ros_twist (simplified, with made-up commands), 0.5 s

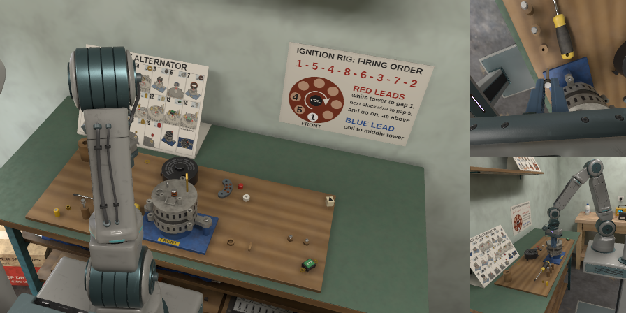R 377 163 180, 0 1 -100, 96 -27 0, 9. Base. Camera -416 -314 1087, 73 17 -67, 26 -96 4

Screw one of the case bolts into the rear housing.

twist: {linear: {x: -0.001, y: -0.154, z: 0.127}, angular: {x: -0.01, y: -0.01, z: 1.11}}
gripper: {position: 0.000}
cmd_vel: {linear: {x: 0.000, y: 0.000}, angular: {z: 0.000}}
